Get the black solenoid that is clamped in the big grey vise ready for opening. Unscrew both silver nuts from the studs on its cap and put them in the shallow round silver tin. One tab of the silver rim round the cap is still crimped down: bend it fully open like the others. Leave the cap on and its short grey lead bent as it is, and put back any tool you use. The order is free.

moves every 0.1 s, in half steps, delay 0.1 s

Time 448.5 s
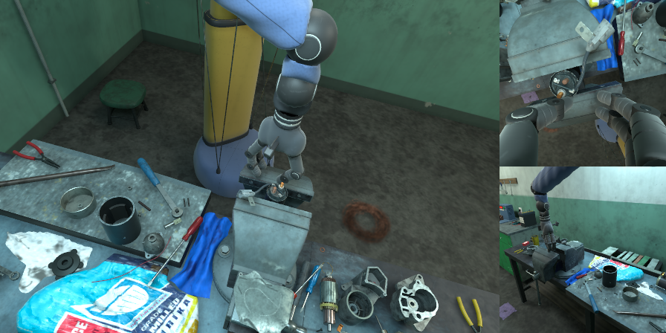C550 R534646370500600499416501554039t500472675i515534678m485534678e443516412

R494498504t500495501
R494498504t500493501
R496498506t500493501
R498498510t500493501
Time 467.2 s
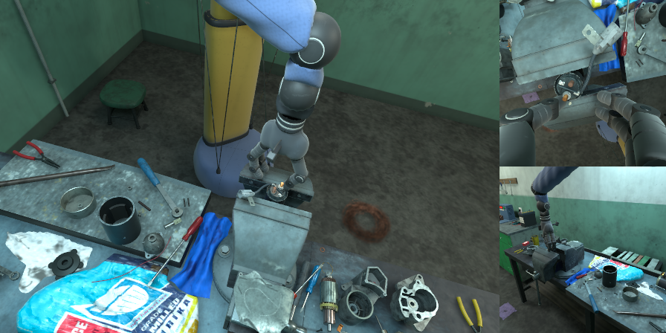C550 R536646368501600500416501554052t500460677i515534678m485534678e445516411

R488500504t500514497
Rt500514497
Rt500514497
R490500498t500513497
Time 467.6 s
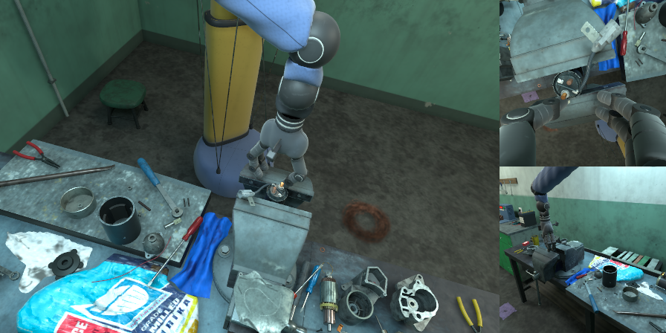C550 R536646369501600500415501553049t500463677i515534678m485534678e444516411

hold
Rt500506499
R492498496498506502500t500504499
R492498498t500503499
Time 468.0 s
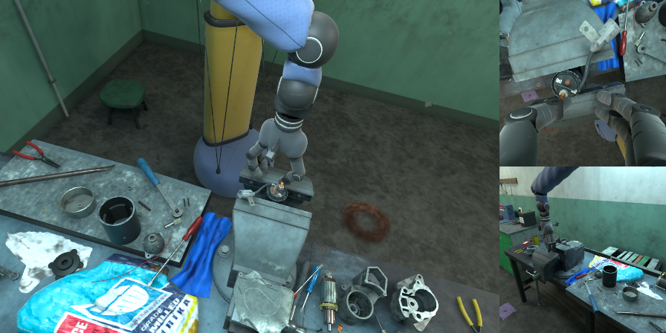C550 R536646370501600501415500553042t500470676i515534678m485534678e444516411

R490498500t500502499
R490498500t500501500
R492496500t500501500
R492496502t500501500
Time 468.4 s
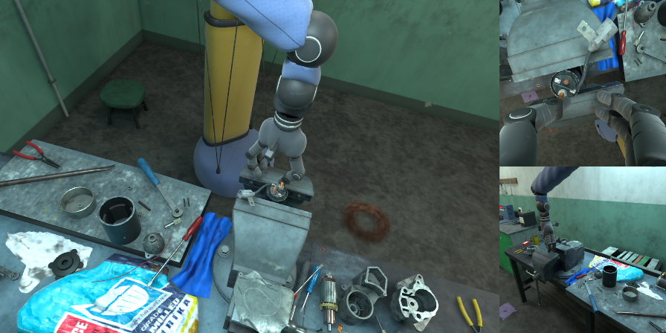C550 R535646370501600500415501553044t500468676i515534678m485534678e444516412

R490496502t500501500
R490496504t500501499
R490496504t500502499
R492496508t500502499
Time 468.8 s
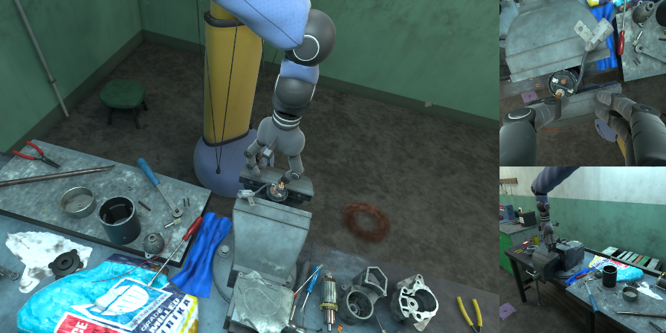C550 R534646371501600500416500554047t500465677i515534678m485534678e442516412

R496496512
R502496514
R510496514t500499500
R528496501t500498501
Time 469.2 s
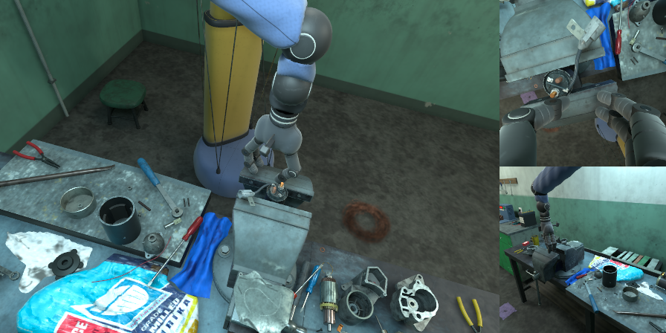C550 R533646372500600500416500555045t500466676i515534678m485534678e441516412

R538496485
R529496467
R509498460
R499496476
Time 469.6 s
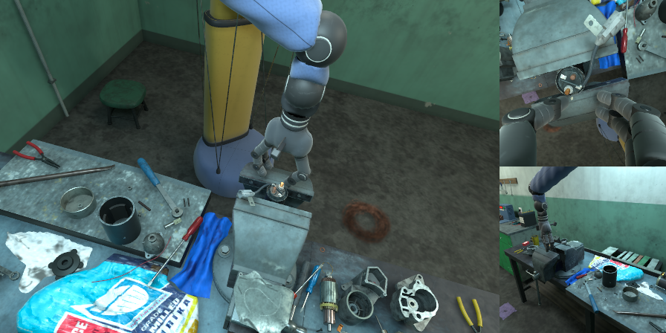C550 R539646369500600500417500555047t500464677i515534678m485534678e448516410

hold
R500496504
R502496504
hold
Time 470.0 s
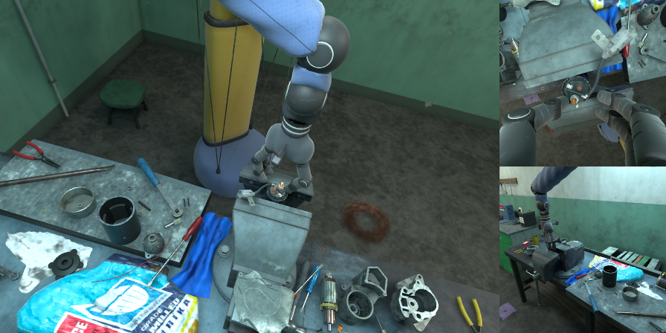C550 R539646365500600500417500555047t500464677i515534678m485534678e449516410

hold
hold
hold
hold
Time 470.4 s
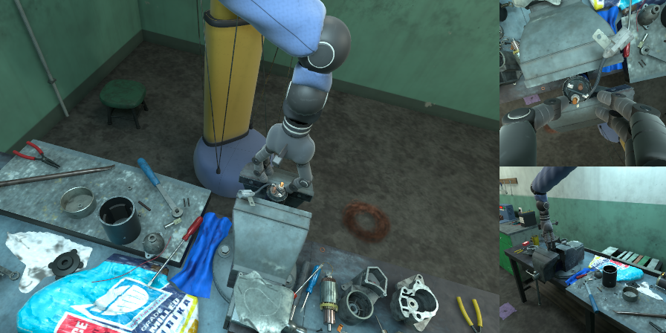C550 R539646365500600500416500555047t500464677i515534678m485534678e449516410

R492496504
R486496506500498500500e494500502
R490498512e494500502
R497498518e494500502
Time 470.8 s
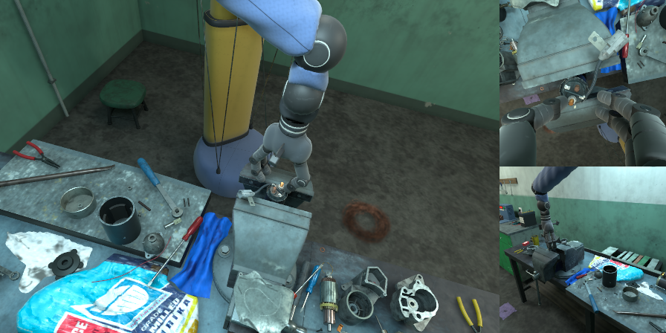C550 R537646366500600500416500554050t500462677i515534678m485534678e447516410

R497498520
R493496520t500503499
R489496518t500504499
R488498514t500505499
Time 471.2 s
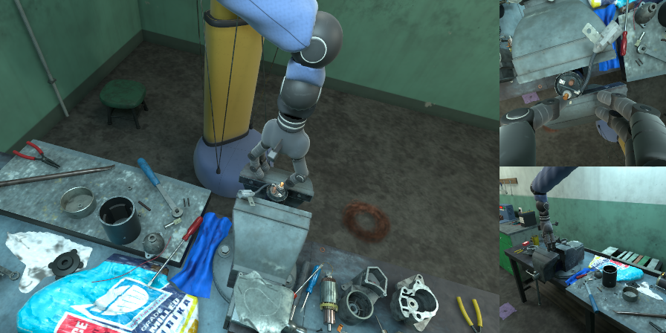C550 R536646369500600500416500554051t500461677i515534678m485534678e446515411

R484498509t500505499
R484498507t500505499
R490498512t500504499
R501496516t500502499
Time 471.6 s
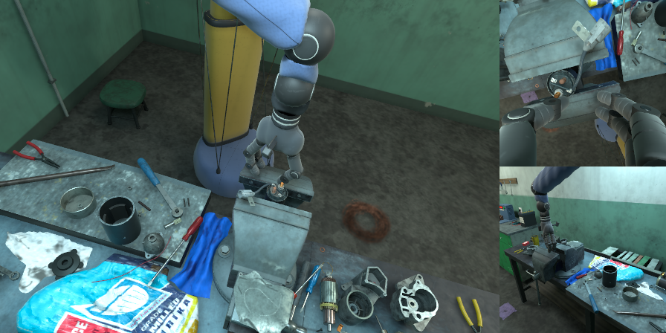C550 R533646371500600500416500554047t500465676i515534678m485534678e442515412

R524496507t500499500
R540496491
R531496471t500498501
R511496460
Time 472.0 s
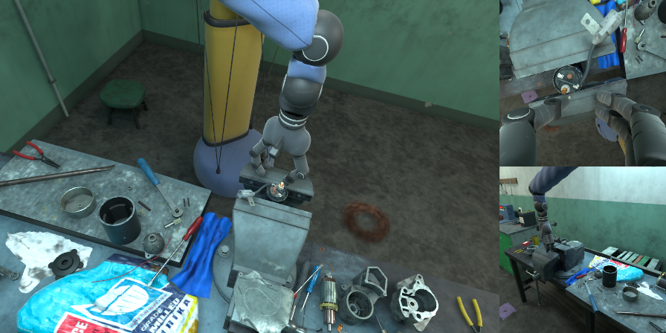C550 R538646370500600500416500554046t500465676i515534678m485534678e446516411

R493496474
R482496497
R486496512
R495496520t500501500
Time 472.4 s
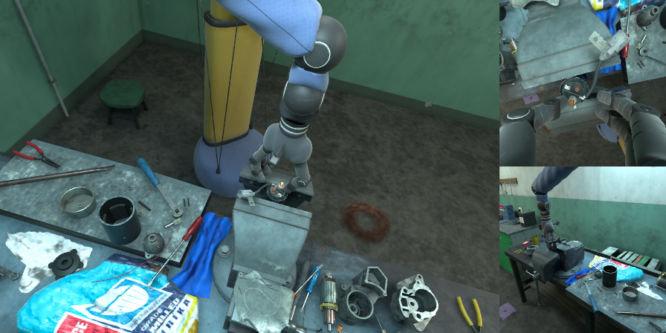C550 R537646366500600500416500554050t500462677i515534678m485534678e447516410

R499498522
R495498520t500504499e494496502
R491498516t500505499e494498502
R488498514
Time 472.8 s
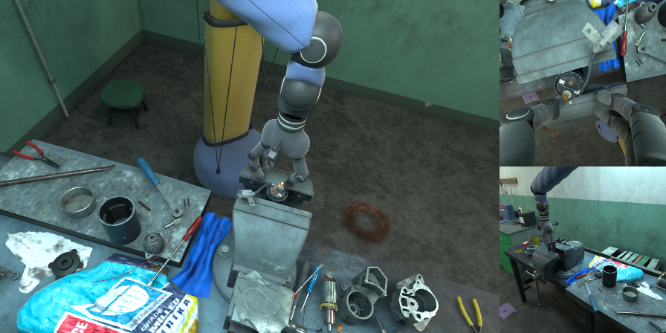C550 R536646369500600500416500554051t500461677i515534678m485534678e446515411

R484498511t500506499
R482496507
R490498514t500504499
R499498518t500503499
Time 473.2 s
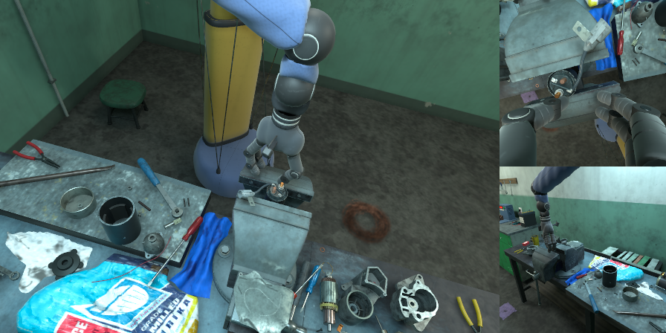C550 R534646371500600500416500554047t500465676i515534678m485534678e443515412

R524496507t500499500
R540496489
R533496471t500497501
R511496460
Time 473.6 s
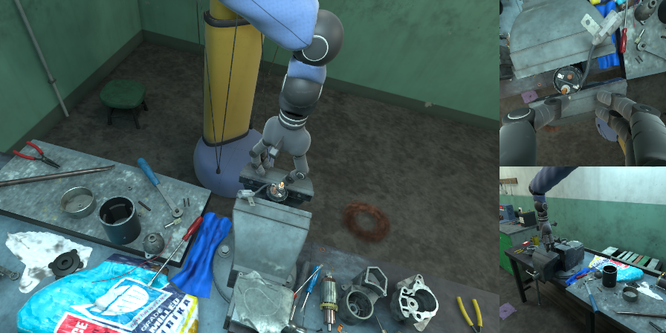C550 R538646370500600500416500554046t500466676i515534678m485534678e446516411

R491496476
R482496497
R488496512
R495498520
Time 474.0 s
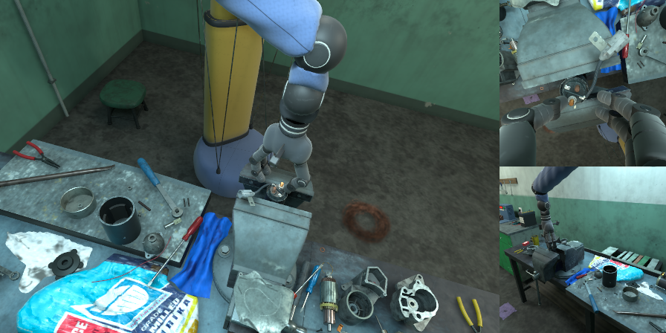C550 R537646365500600500416500554050t500462677i515534678m485534678e447516410

R497498522t500503499
R495498520t500504499
R491498518t500505499
R488498514t500505499e490496504
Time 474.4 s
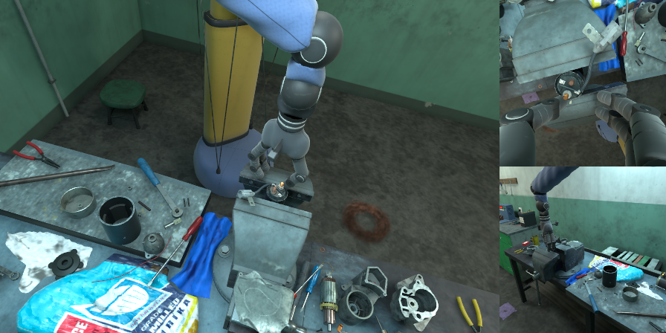C550 R536646369500600500416500554050t500461677i515534678m485534678e445516411

R484498509t500505499
R484496507t500506499
R488498514
R499498518t500503500
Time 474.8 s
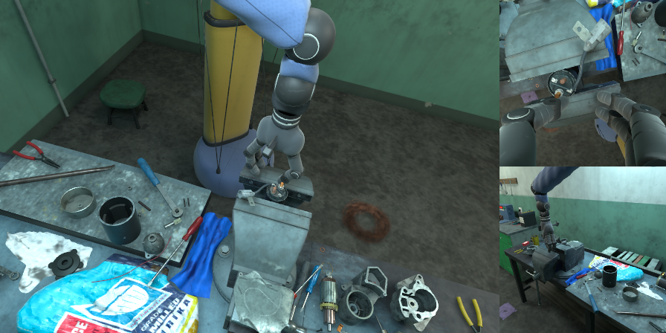C550 R534646371500600500416500554047t500465676i515534678m485534678e443515412

R524498507t500499500
R540496489t500497501
R533496471
R511496462
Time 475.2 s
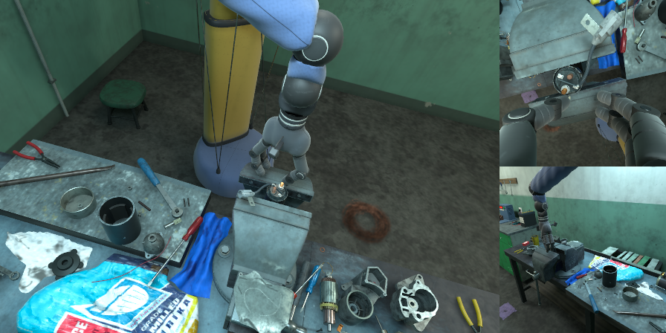C550 R538646370500600500416500554046t500465676i515534678m485534678e446515411

R491496476t500499500
R482496495
R488496512
R495496520
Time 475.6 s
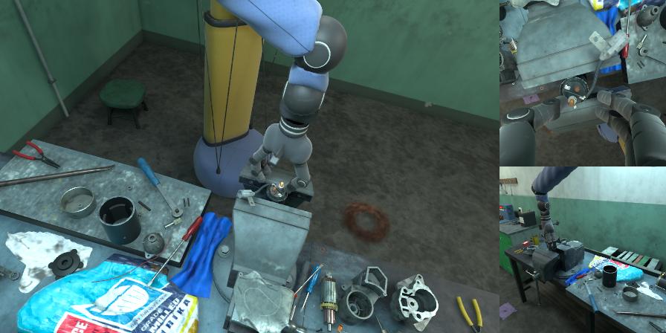C550 R537646365500600500416500554050t500462677i515534678m485534678e448516410

R497498522t500504499
R495498520
R491498518t500505499
R488496514t500505499
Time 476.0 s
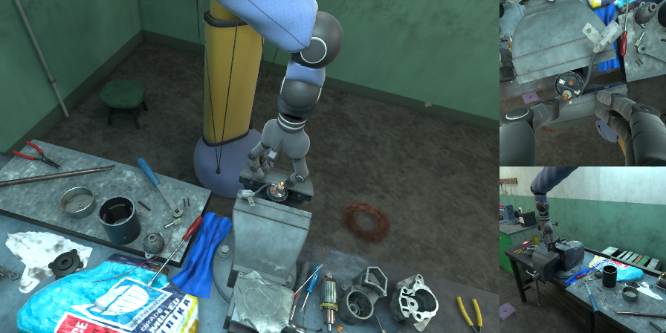C550 R536646369500600500416500554050t500461677i515534678m485534678e445516411

R484496509t500506499
R484498507
R490498514
R499498518
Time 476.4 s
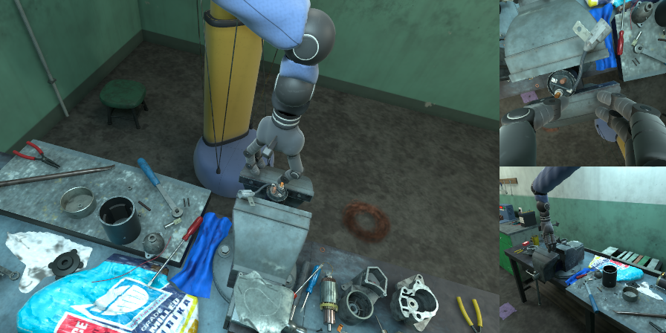C550 R533646371500600500416500554047t500465676i515534678m485534678e442516412

R524496507t500500501e522494493
R542496489t500498501
R533494471t500497500
R509496462t500498500
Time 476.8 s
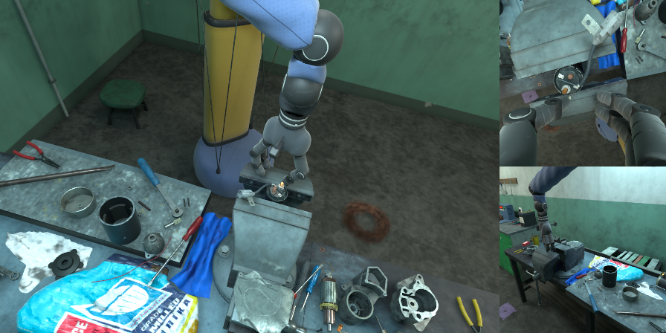C550 R538646370500600500416500554046t500466677i515534678m485534678e446515411

R491496476
R482498495
R488496512
R495496520
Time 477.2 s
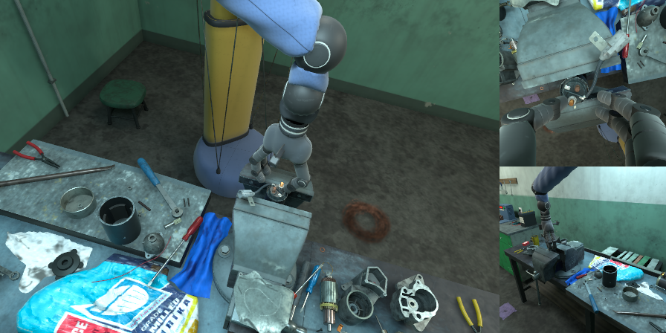C550 R537646366500600500416500554050t500462677i515534678m485534678e448515410

R497498522
R495498520t500504499
R491498518t500505499
R488498514
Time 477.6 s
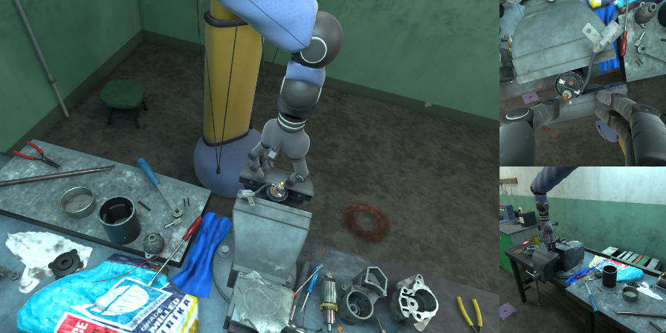C550 R536646369500600500416500554050t500461677i515534678m485534678e446515411

R484496509t500505499
R484496507t500505499
R490498512t500505499
R501498518t500502500
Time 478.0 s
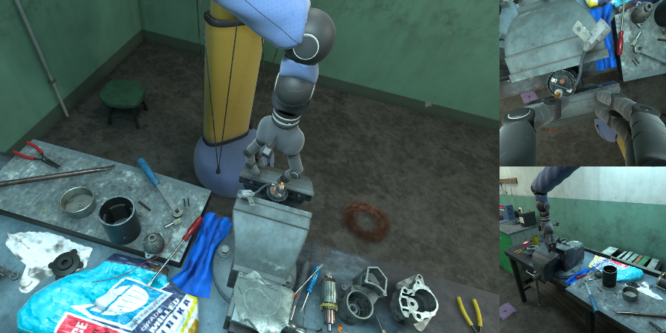C550 R533646371500600500416500554046t500466676i515534678m485534678e442516412

R524498509t500499500
R540496489t500497501
R533496471
R511496460e524498493
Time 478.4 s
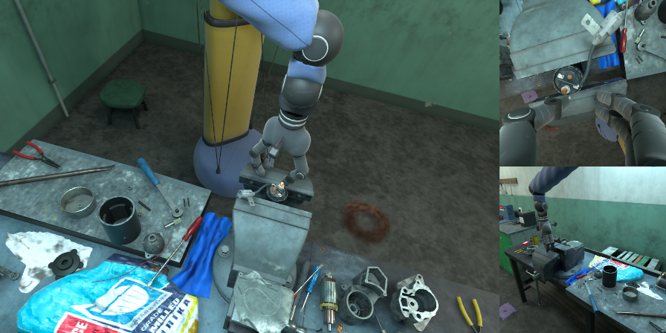C550 R538646370500600500416500554046t500465676i515534678m485534678e446516411

R499496474
hold
hold
hold
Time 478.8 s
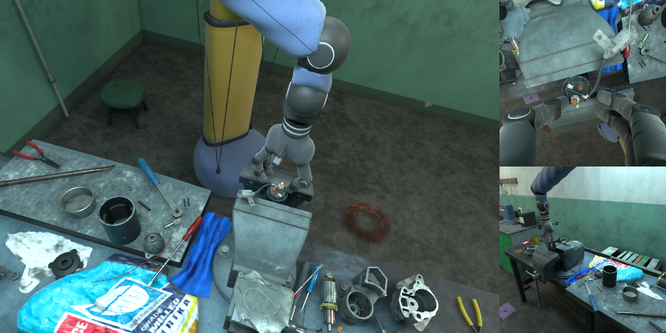C550 R539646365500600500416500554047t500464677i515534678m485534678e449515410

R502496502
hold
R498498504
R490498506500502500500
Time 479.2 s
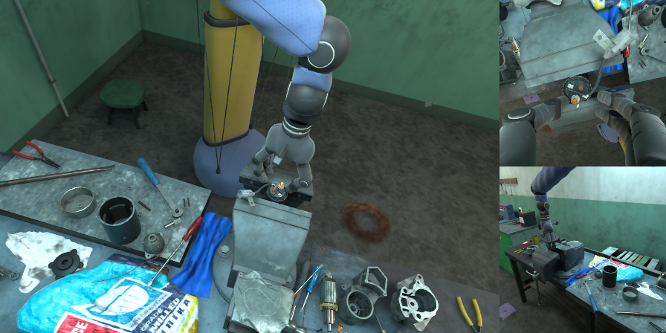C550 R539646365500600500416500554047t500464677i515534678m485534678e449515410

R490496510
R496496514
R497498518
R497498520
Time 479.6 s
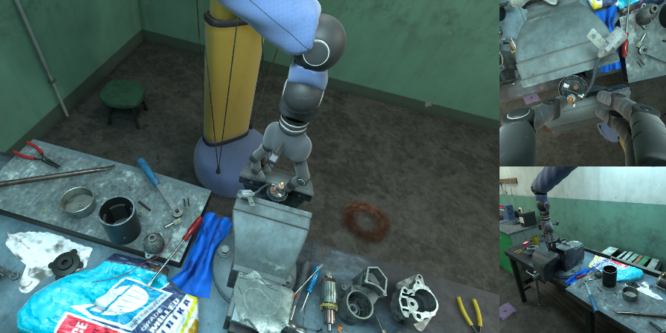C550 R537646367500600500416500555049t500462677i515534678m485534678e447515410

R493496518
R489496516t500503499
R486496514t500504499
R484498507
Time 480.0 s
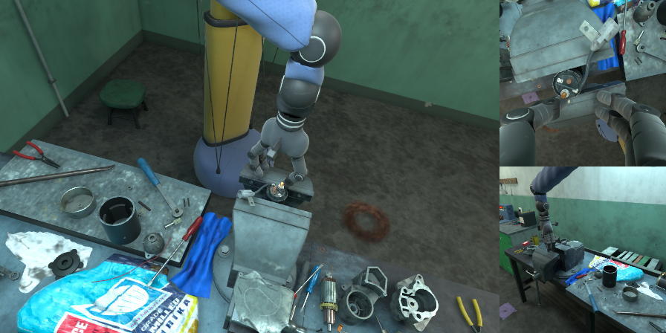C550 R536646370500600500416500555050t500462677i515534678m485534678e445515411

R486498510t500504499
R495496516t500503499
R512496512
R536496499t500499500
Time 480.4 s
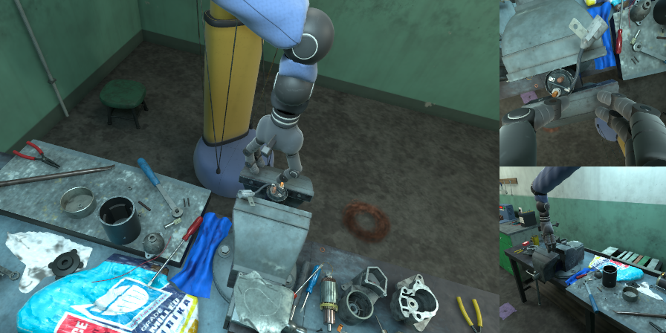C550 R534646372500600500416500555046t500466676i515534678m485534678e442516412

R539496481t500498501
R521496463
R499496466
R484496485e500500500
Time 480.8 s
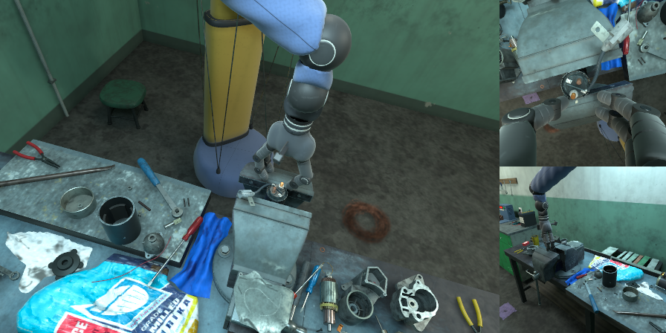C550 R539646366500600500417500555047t500464677i515534678m485534678e449516410

R484496505
R493496516
R497498520
R497498520
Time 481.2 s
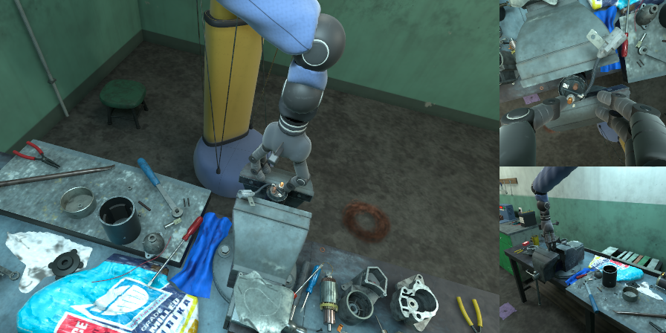C550 R537646367500600500416500555049t500462677i515534678m485534678e447515410

R493498518
R489498516t500503499
R486496512t500504499
R484496507
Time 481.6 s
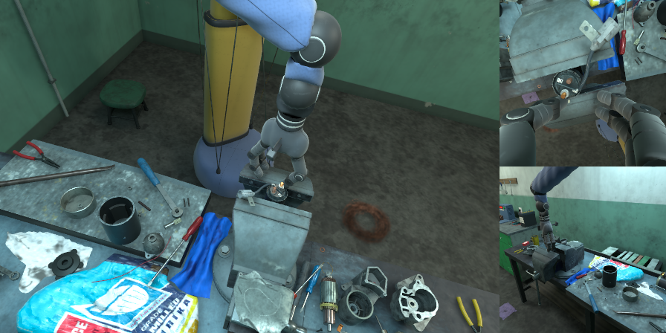C550 R536646370500600500416500555050t500462677i515534678m485534678e445516411

R486496510t500505499
R493498518
R512498514
R536496499t500499500
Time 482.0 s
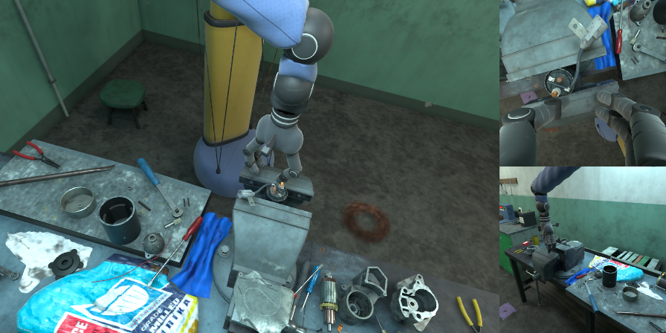C550 R533646372500600500416500555045t500466676i515534678m485534678e442516412

R539494479t500498501
R521496461e536500489
R501498466
R486496488
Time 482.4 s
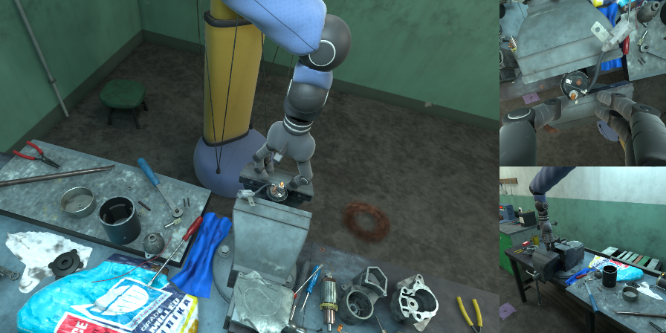C550 R539646366500600500417500555047t500464677i515534678m485534678e449516410

R482494505
R491494516
R497496520t500501499
R497498520t500503499
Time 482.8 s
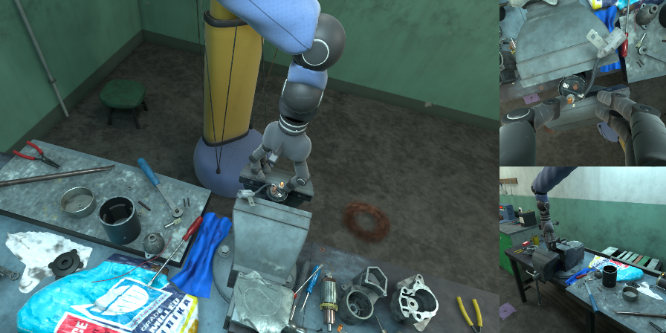C550 R537646367500600500416500555050t500462677i515534678m485534678e447515410

R495498518
R491498516t500504499
R486496512t500504499
R484496507t500504499
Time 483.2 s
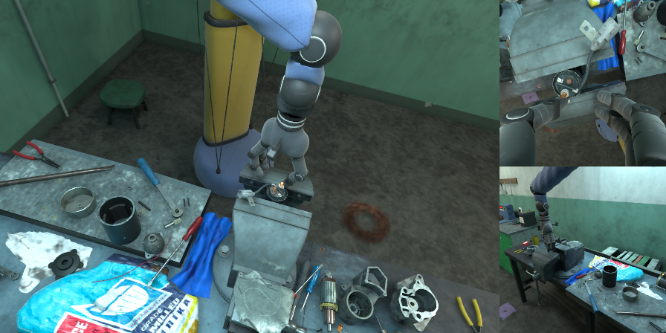C550 R536646370500600500416500555049t500462677i515534678m485534678e445516411

R486496510t500504499
R493498518
R512498514t500502500
R536496499t500499501
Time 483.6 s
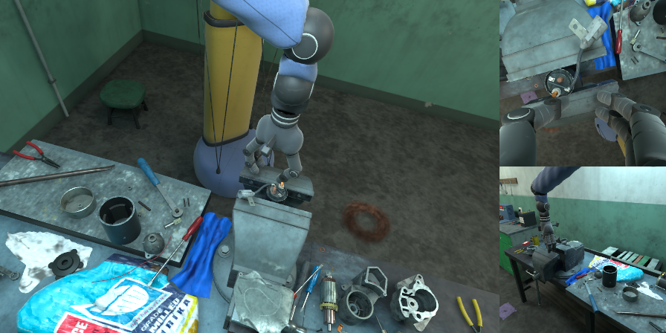C550 R533646372500600500416500555046t500466676i515534678m485534678e442516412

R539494479
R521496463e536498489
R505498464t500499500
R499496484
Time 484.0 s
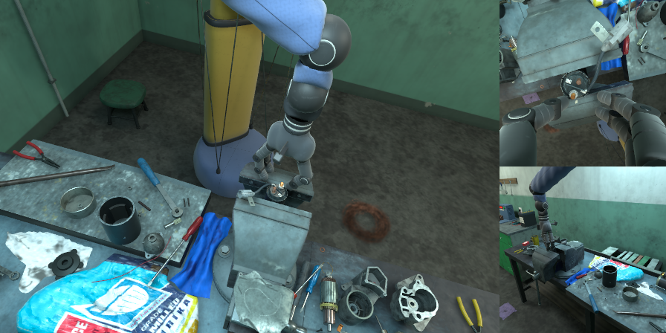C550 R540646366500600500417500555047t500465677i515534678m485534678e449515410

hold
hold
hold
hold
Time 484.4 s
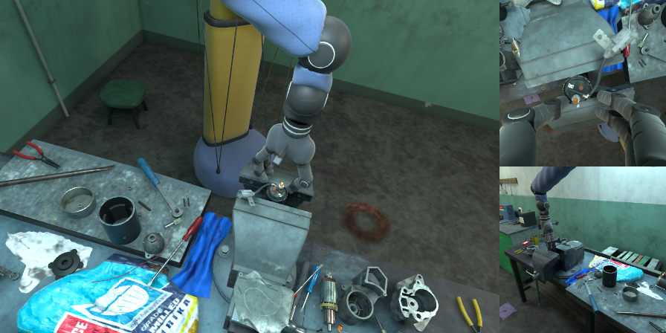C550 R539646365500600500416500555048t500464677i515534678m485534678e450515410

hold
hold
hold
R500496504
hold
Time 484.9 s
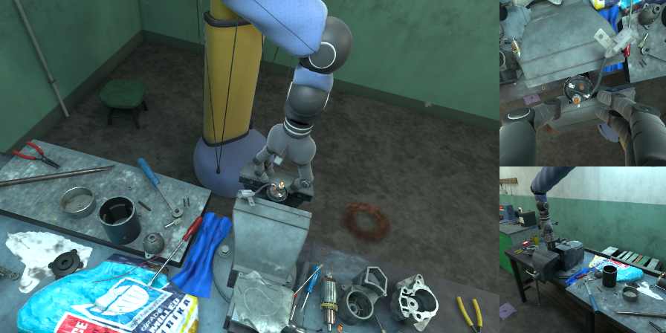C550 R539646365500600500416500555048t500464677i515534678m485534678e450515410

hold
R492496504
R482496507500498500500
R486498514
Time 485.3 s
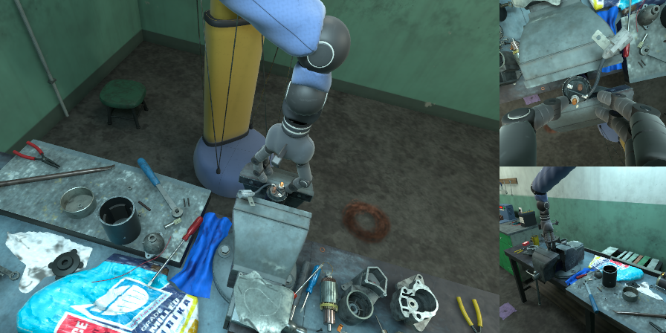C550 R538646365500600500416500555048t500464677i515534678m485534678e449515410

R493498518
R497498520
R495498520t500504499
R491498518
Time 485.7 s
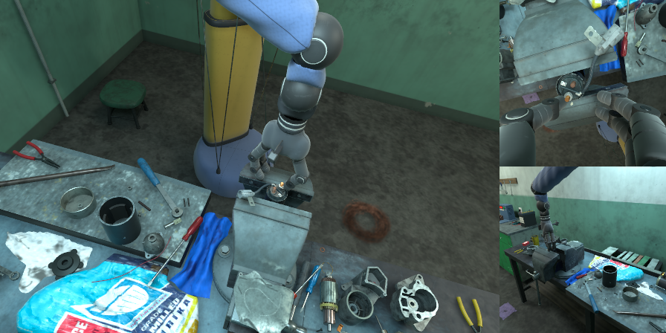C550 R537646368500600500416500554051t500461677i515534678m485534678e446515411

R487496516t500505499
R484496511t500506499
R482496507
R490498512
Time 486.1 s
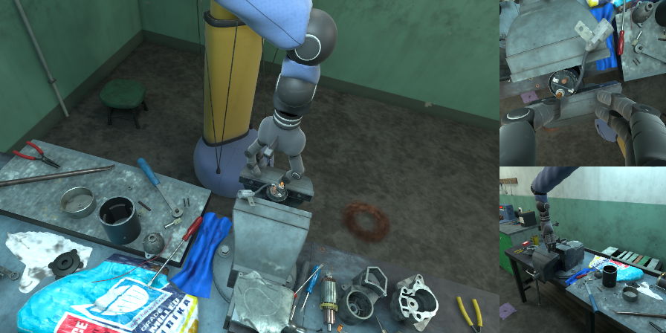C550 R534646371500600500416500554047t500464676i515534678m485534678e443515412

R499498518
R522496509t500500501
R540496491t500498501
R535496471
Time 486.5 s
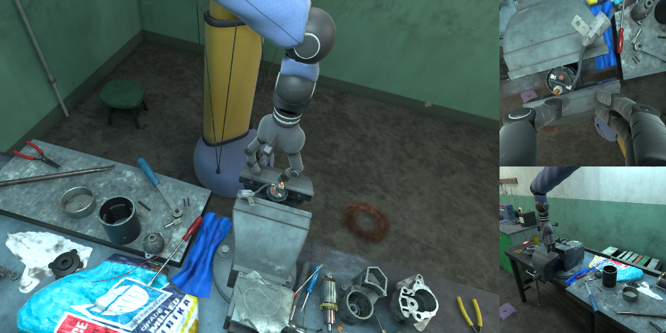C550 R536646372500600500416500554045t500466676i515534678m485534678e443516412

R513496460t500498500
R493496474
R482496495e494500502
R486496512e490496504
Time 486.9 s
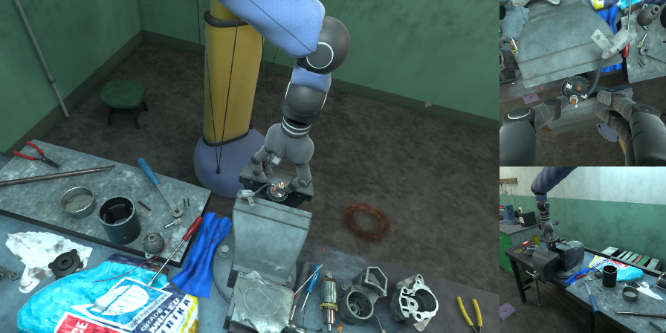C550 R538646365500600501416500554048t500464677i515534678m485534678e448516410

R495496518e494500502
R497498520t500504499
R495498520t500505499
R491498518t500506499
